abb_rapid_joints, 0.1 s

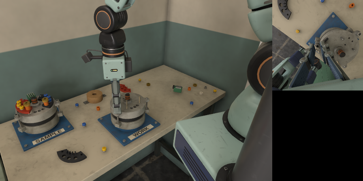R joints -36 24 5 124 -4 33 -34, 329 253 130, 0 -1 -100, 98 -20 0, 18. Torso joints 376. Base. Camera -203 349 513, 82 -25 -52, -29 -96 0
MoveAbsJ [-36.3,23.7,4.8,123.9,-4.3,32.6,-33.9], vmax, fine, tool0;
g_MoveTo 18.2;
Set_torso [376.5];
Set_base [0.0,0.0,0.0];

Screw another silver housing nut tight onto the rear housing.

MoveAbsJ [-29.7,24.1,12.3,123.9,-9.8,33.0,-57.4], vmax, fine, tool0;
Set_base [-0.1,0.0,0.0];
